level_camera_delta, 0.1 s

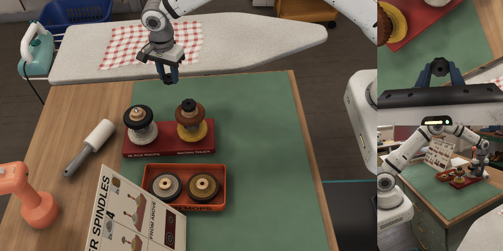R -141 756 842, 0 100 1, -88 0 48, 36. Base. Camera 903, -8 76 65, 99 10 0

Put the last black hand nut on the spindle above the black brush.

R480478467500446500490 B500500500
